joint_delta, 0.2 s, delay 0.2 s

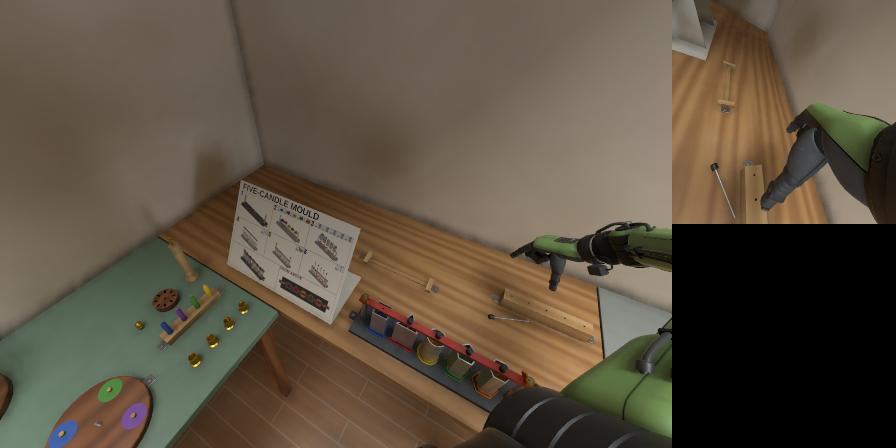R joints -53 93 54 38 90, 343 -678 949, 0 0 -100, 100 6 0, 70, tips 15 -11 123, 16 105 124, 6 43 75, -10 40 66. Torso joints 776. Base. Camera 127 -31 1535, 67 -27 -69, -37 -93 0

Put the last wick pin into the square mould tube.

R500490532449514481t500514501i499484501m500500500r500500500 T502 B500500500
